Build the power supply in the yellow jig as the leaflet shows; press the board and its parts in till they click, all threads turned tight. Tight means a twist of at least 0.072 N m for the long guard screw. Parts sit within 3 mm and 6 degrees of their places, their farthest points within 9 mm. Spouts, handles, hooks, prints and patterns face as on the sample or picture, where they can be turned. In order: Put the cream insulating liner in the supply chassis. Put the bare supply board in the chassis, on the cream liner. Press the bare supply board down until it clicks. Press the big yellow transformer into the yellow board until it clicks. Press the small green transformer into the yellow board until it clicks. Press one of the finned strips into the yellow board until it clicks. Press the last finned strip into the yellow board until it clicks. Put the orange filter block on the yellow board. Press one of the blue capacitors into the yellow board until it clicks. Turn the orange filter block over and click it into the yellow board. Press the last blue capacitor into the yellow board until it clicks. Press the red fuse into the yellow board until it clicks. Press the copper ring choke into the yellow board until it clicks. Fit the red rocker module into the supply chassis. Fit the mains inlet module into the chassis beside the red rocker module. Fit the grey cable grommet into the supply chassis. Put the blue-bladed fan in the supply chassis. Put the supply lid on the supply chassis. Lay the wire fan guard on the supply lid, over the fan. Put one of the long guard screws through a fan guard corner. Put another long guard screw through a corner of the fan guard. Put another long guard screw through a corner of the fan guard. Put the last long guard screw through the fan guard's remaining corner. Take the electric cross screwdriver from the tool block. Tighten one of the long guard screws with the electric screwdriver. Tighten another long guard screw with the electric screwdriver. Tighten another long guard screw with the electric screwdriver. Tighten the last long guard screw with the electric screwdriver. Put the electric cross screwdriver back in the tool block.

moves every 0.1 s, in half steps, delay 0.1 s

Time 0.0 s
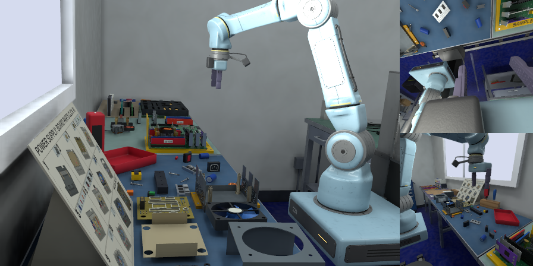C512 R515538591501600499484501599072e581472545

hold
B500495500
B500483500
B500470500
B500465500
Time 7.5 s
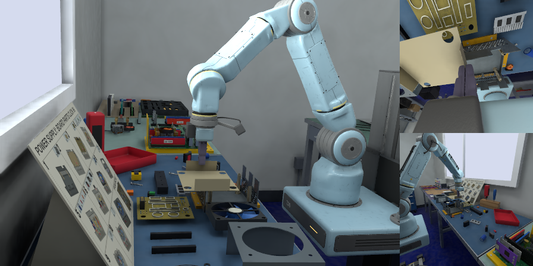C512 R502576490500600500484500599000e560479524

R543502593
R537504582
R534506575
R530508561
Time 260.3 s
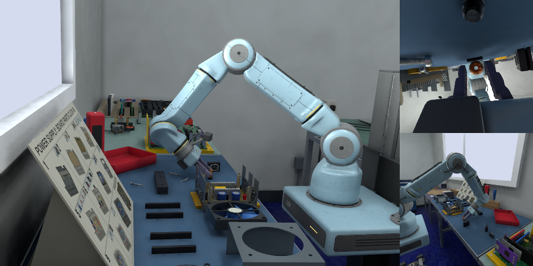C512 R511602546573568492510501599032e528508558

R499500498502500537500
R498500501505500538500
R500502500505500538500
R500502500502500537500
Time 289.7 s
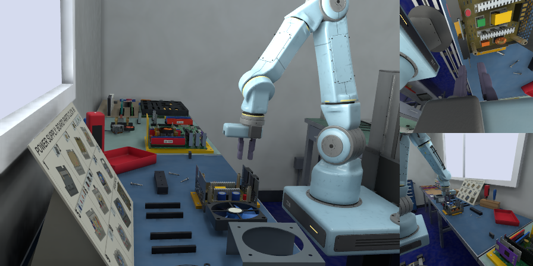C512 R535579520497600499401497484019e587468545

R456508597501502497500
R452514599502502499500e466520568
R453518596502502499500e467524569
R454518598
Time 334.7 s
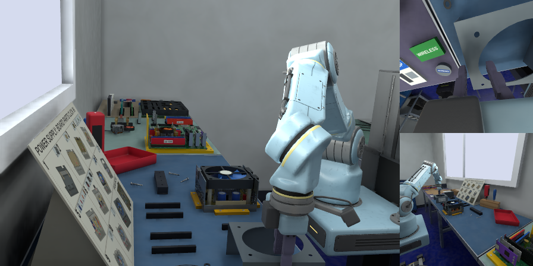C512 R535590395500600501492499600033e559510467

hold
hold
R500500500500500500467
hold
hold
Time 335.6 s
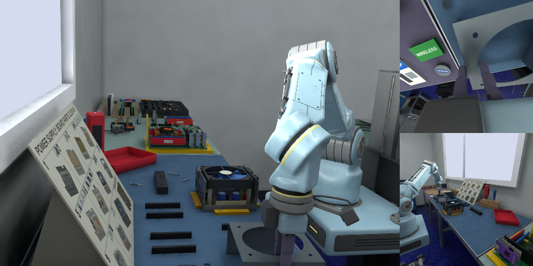C512 R535589395500600501492499600023e559509468

hold
R498482514
R494464534500498500500
R489454556
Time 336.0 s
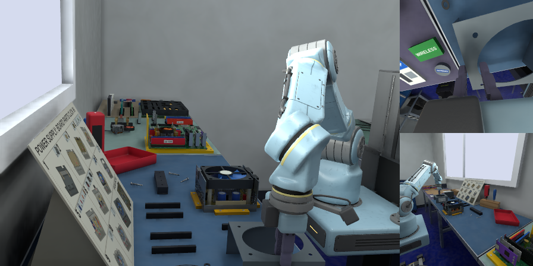C512 R535588396501600501492500600023e559508469

R487456573
R486456587502498499500
R486456591
R484458595502498499500e504446578
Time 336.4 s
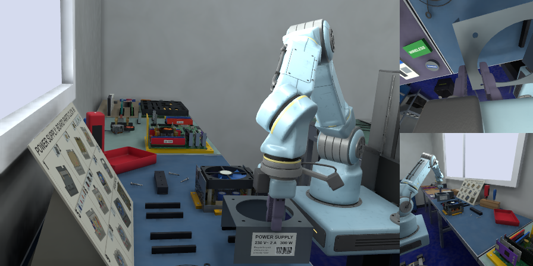C512 R533579411501600500491500600023e560496481

R483458597502496499500
R483460597
R484460599503498501500
R484466599503498501500
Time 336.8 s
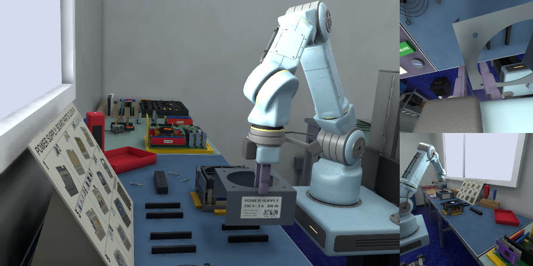C512 R530570432501600500489500599023e562484498

R482474600502496499500
R482482604
R482490604503498501500
R485498596503498501500
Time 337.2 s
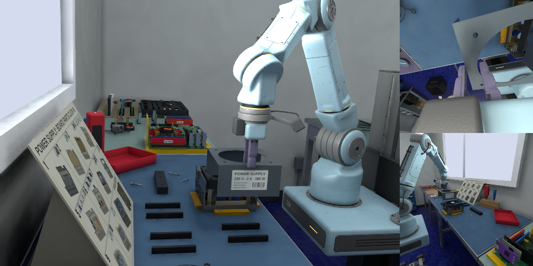C512 R526565454501600500487501599023e569476513

R483502593
R486502585502498499500
R487504575
R489506561501498502500
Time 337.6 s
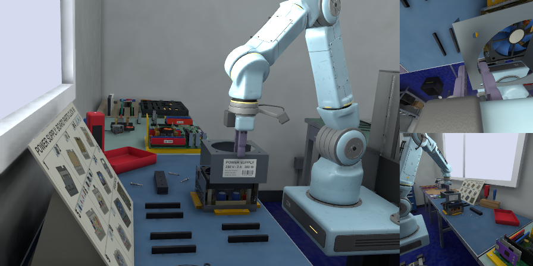C512 R523565474501600500485500599023e575472522

R491508546
R495506527
R498502510502500499500
hold
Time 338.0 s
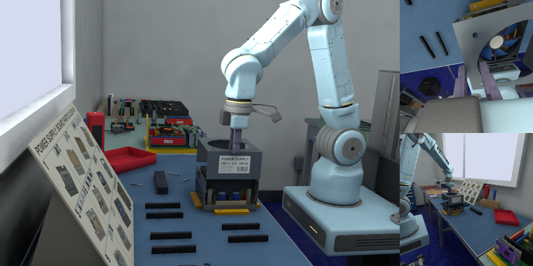C512 R522566484501600499484501599023e577471526

hold
R499498498503500501500
hold
hold
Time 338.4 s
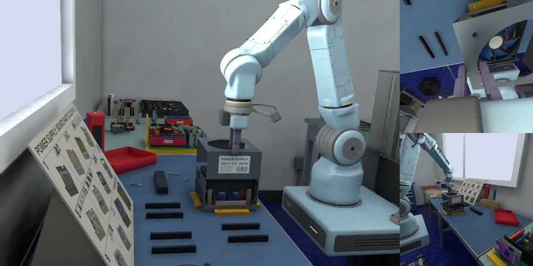C512 R522566484501600500484500599023e577471526

hold
R500504500
R500508500
R500508500
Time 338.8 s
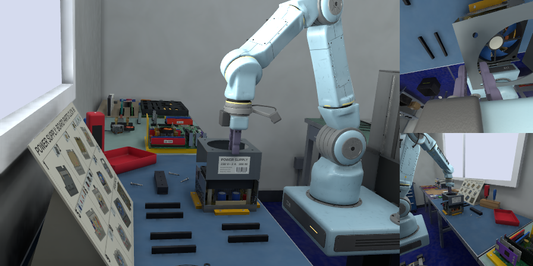C512 R522567484501600500484500599023e576471526

R500508500
R500508500
R500506500
hold
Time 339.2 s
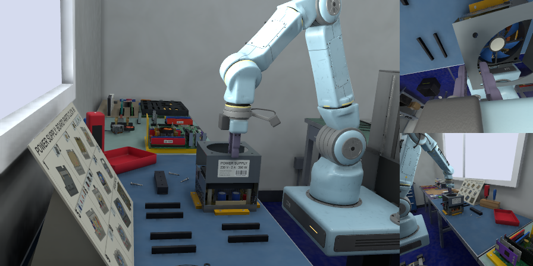C512 R522569484501600500484500599023e575472525

hold
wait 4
R500520500
R500540500
R500550500
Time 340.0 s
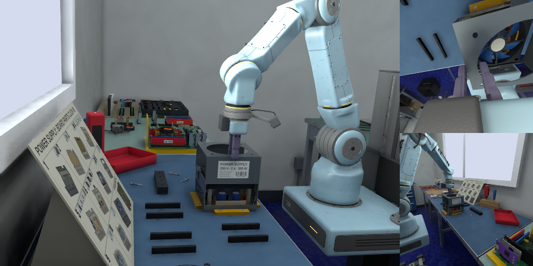C512 R522571484501600500484500599023e574472525

R501548502
R501542502
R500534500
R500522500
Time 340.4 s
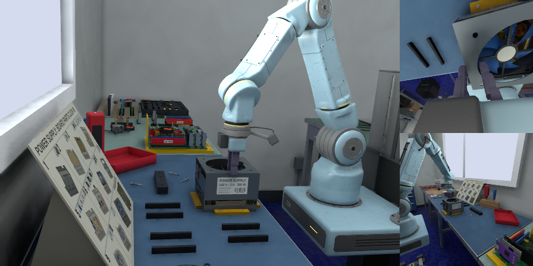C512 R522581484501600500484500599023e568475523

R500514500
R501506502
hold
hold
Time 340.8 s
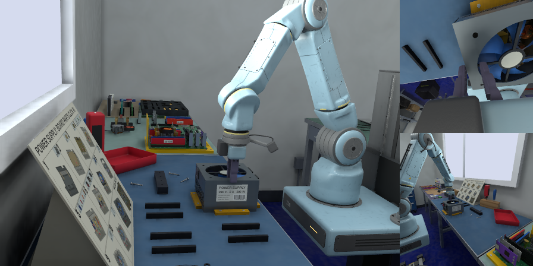C512 R522585484501600500484500599023e566476522

R500500500500500500510
R500500500500500500507
hold
hold
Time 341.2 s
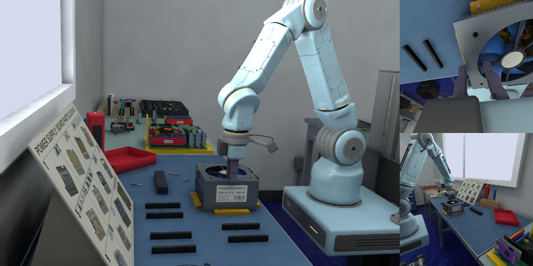C512 R522585484501600500484500599030e566476522

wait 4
R501500497
R500498496500502500500
R498486487500508500500
R496476482500516500490
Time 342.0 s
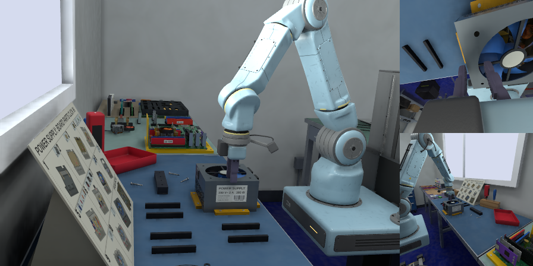C512 R522585484501600500485500599030e566476521

R493478472500526500500
R490488465500534500500
R488494461500536500500
R489496459500538500500
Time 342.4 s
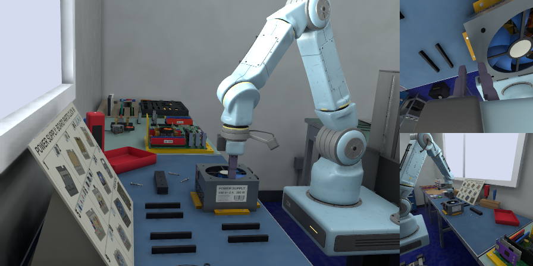C512 R520581478501600500503500600020e566476519

R491500458500538500500e484512477
R491502458500538500500
R489506459500540500500
R488508457500538500500
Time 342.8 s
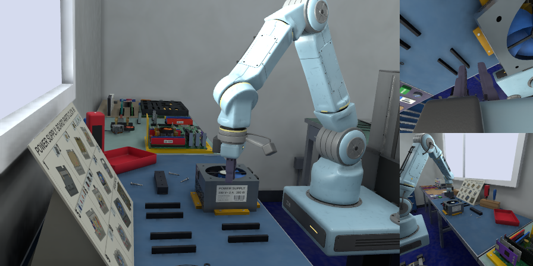C512 R518581469501600501532499595020e564479513

R489512459500538500500
R489512459500538500500
R491512458498538501500
R489512459498538501500
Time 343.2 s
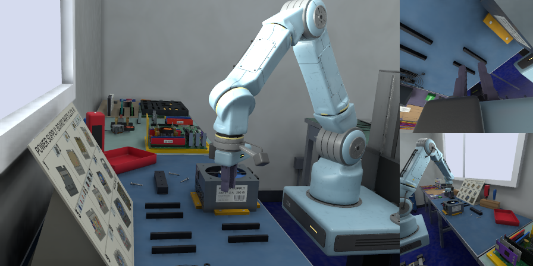C512 R515583460501600501558499582020e561482506

R488512457500540500500
R488512457500538500500
R489512459500538500500
R491512458500540500500
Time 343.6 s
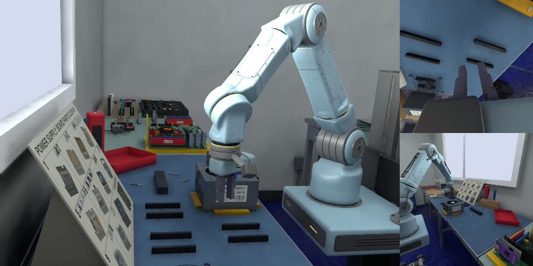C512 R512586451501600501579499561020e559487498

R490512456500540500500
R489512459500538500500
R489512459500538500500
R489512459500538500500
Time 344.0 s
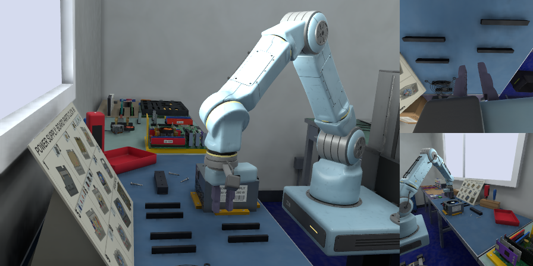C512 R510588442501600501594499535020e558492490

R489512459498538501500
R491512458498538501500
R489512459501538502500
R490512456500540500500
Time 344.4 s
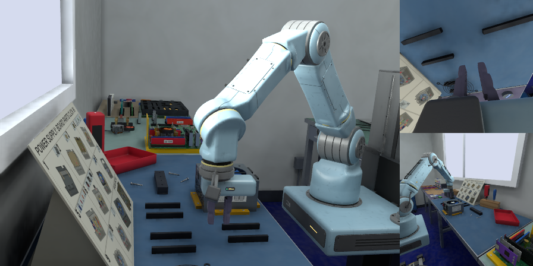C512 R507591433501600500600499507020e557497482

R489512459500540500500
R489512459500538500500
R491512458500536500500
R491510462498534501500
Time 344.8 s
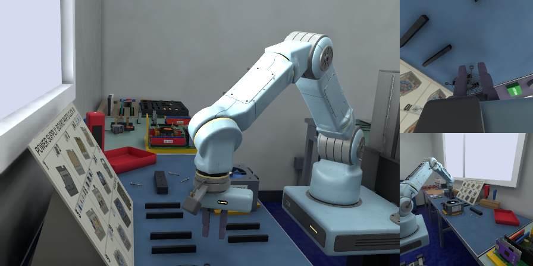C512 R505594424501600501597499477020e557505474

R492508470498530501500
R494506478500522500500
R497504488
R498502496500502500500
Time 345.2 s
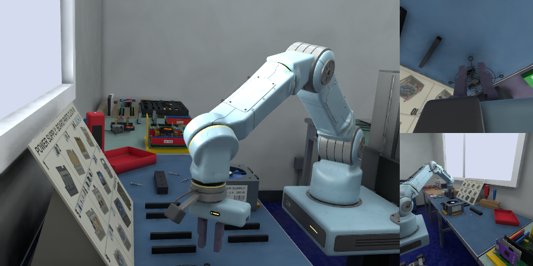C512 R503595417501600501590499456020e556511468

hold
hold
hold
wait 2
R500520500
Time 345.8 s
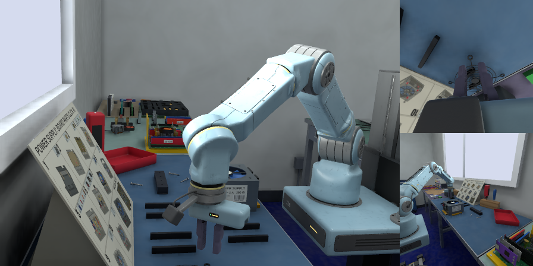C512 R503596417501600501589499455020e556511468

R500540500e489516496
R499542498e489516496
R500528500e494510496
R504514498e501504497
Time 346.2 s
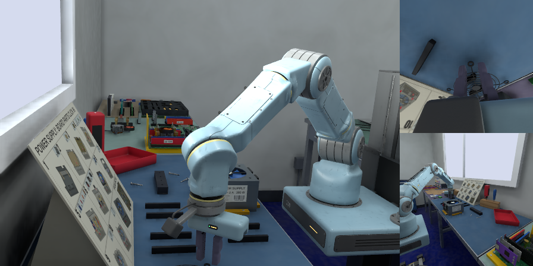C512 R502602416501600501589499455020e555514467

R504506498e504502498
R504500498e503498501
hold
hold
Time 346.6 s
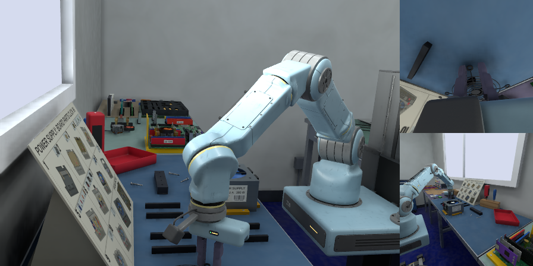C512 R503604416501600501589499455020e555515467

R500500500501500502480
hold
hold
hold
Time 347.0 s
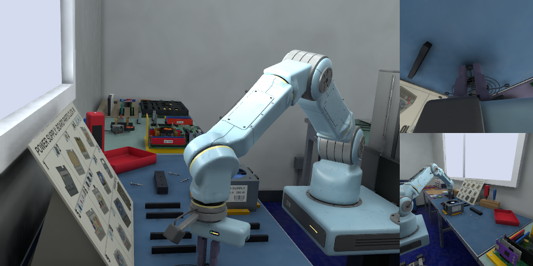C512 R503604416500600501589500455012e555515466

hold
hold
hold
hold
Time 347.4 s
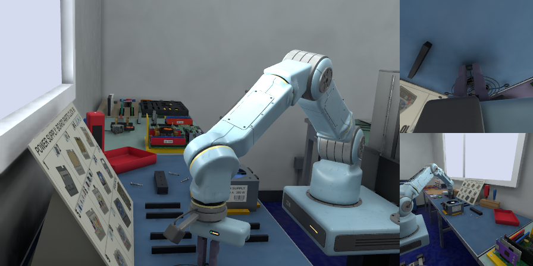C512 R503604416500600501589500455011e555515466

R503482516
R509466536
R513460558499502498500
R517464576499504498500
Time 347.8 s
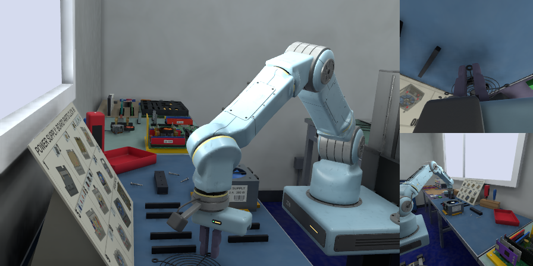C512 R505599421500600501589500455011e556510469

R519466589500506500500
R522468596
R523470598500504500500
R522470600500506500500
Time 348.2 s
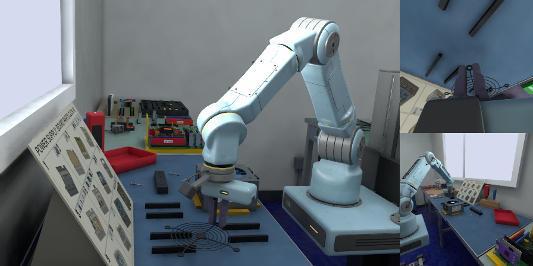C512 R509593438500600500588500453011e561496480

R522468600502506499500
R523468602502504499500
R524470604500504500500
R521472603500506500500
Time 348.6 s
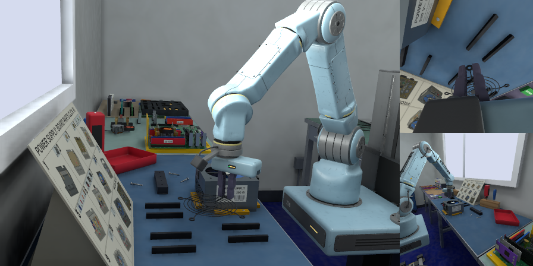C512 R515585463500600500586500449011e568484494

R523478602502506499500
R523484602502504499500
R522490605500504500500
R522496605500506500500
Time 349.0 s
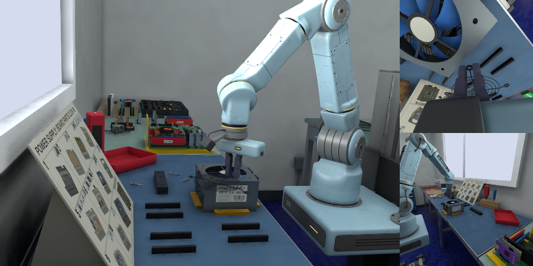C512 R521581485500600501584500446011e575475508

R521500599
R520502592502504499500
R520502586500504500500
R517504576500504500500
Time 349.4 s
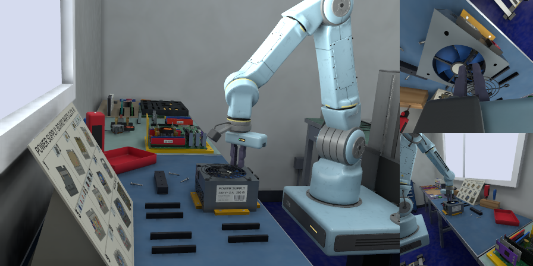C512 R526581506500600500582500443011e580471519

R514506562
R510508548502502499500
R506506526500502500500
R502502508
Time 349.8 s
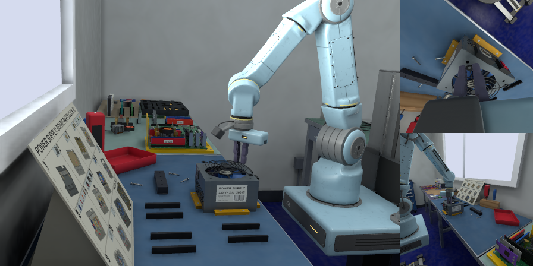C512 R529582518501600500581500442011e582470524

R500500500
hold
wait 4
R500506500499500498500
R500512500498500496500
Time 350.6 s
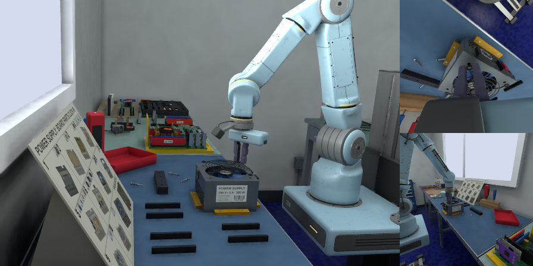C512 R529582518501600500581500441011e582469524

R498512501
R500508500
hold
hold
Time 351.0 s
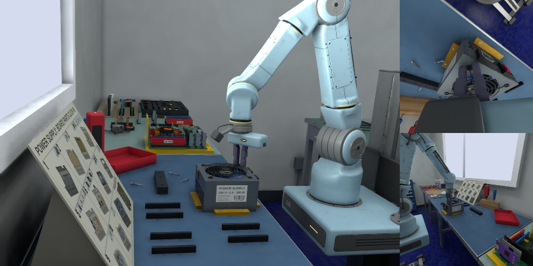C512 R529585519502600499581498441011e580470523

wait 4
R500500500500500500510
R500500500500500500505
hold
hold
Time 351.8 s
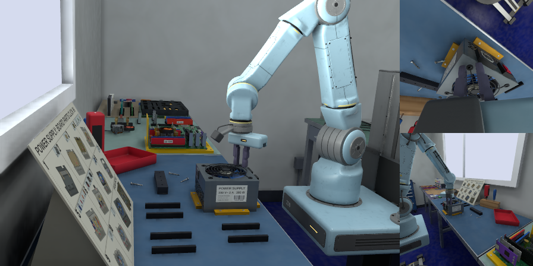C512 R529585518502600500581498441016e580470523

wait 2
R498500501
R495496504
R488482508496500502500
R481470511492500506500
R468476518486500509500
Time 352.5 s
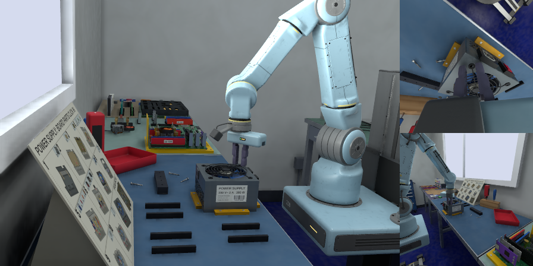C512 R528583519502600499581498441016e581470524

R457492525482500513500
R445506533476500518500
R441512538472500520500
R433520541472500520500
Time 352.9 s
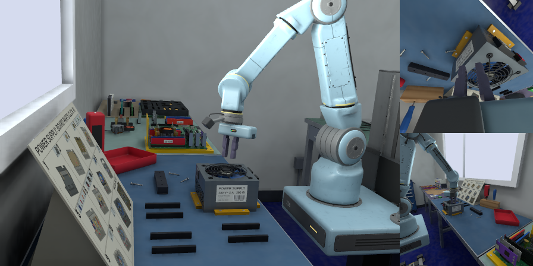C512 R519581525492599485581498442016e579470529

R431532540472500520500e432524553
R433542541471500523500e423532566
R435548540471500523500e420540574
R437550540472500520500
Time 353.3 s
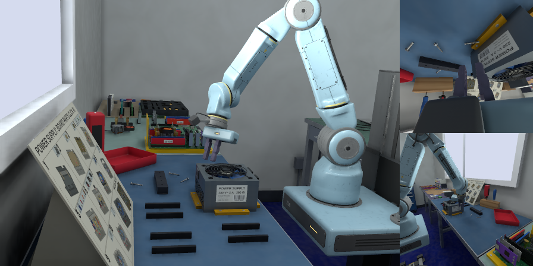C512 R505587534477591466581499441016e565475540

R440548536474500519500
R450540531477500518500
R466528521484500512500
R481516511490500507500
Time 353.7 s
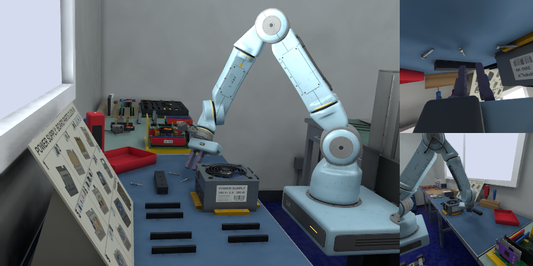C512 R493597542464579450581499441016e550485556

hold
hold
hold
hold
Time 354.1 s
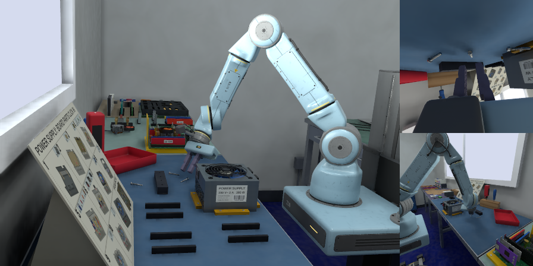C512 R491599543462575447581499441016e548488559

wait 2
R504514498
R507526497
R504528498
R502518499
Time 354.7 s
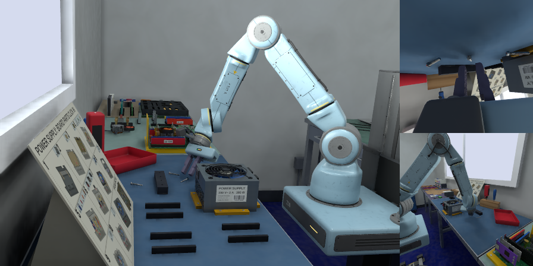C512 R491602543462576447581499441016e546490560

R502510499
R503502496
R503500496
hold
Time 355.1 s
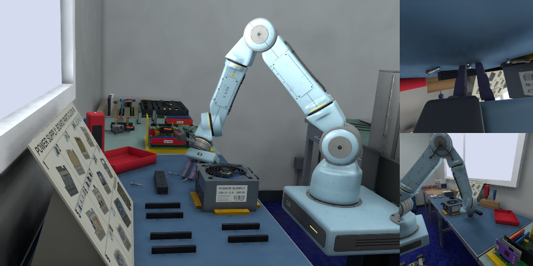C512 R492604543462576447581499441016e545491561

hold
R500500500500500500492
hold
hold
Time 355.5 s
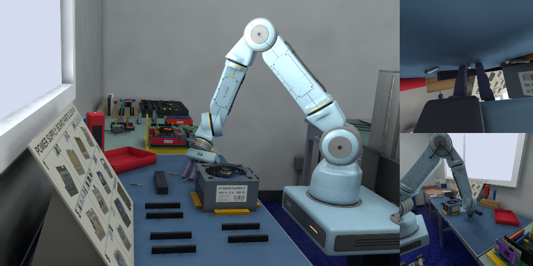C512 R492604542462576447581499441015e545491561

hold
R500500500500500500497
hold
hold
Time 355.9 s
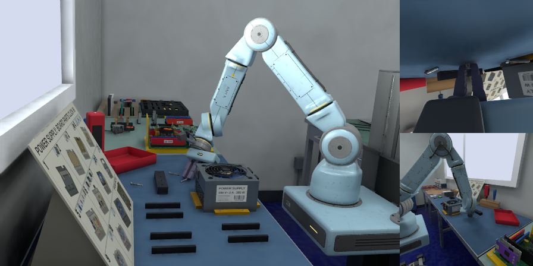C512 R492604542462576447581499441008e545491561

hold
R503478492505500496500
R506454481510500488500
R509444469516502483500
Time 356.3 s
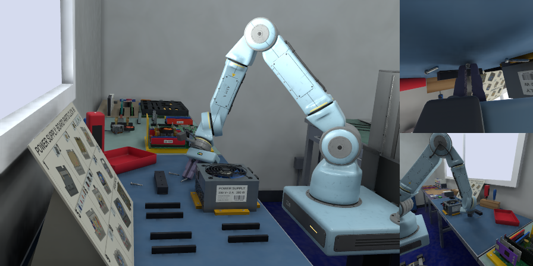C512 R492603542463577448581499441008e546490559

R510446462520502477500
R512446456522504476500
R512446456524504475500
R514448455525504474500
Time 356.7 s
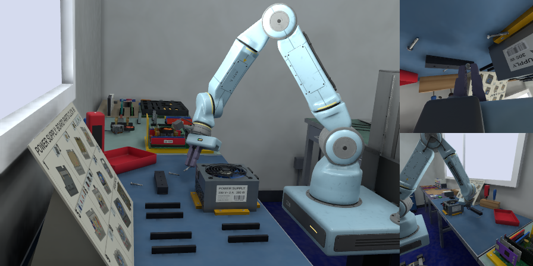C512 R494591534475588459580495440008e555480543

R513450454526506472500
R513454454527506473500
R513464458525504474500
R511478468520504481500
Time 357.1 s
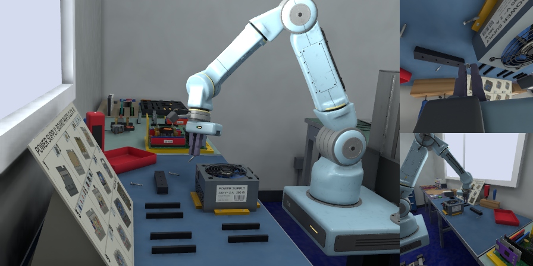C512 R497581525490596475577491436008e562477527

R507488479515504486500
R507492483511502490500
R504494485509502491500
R507494479512502488500
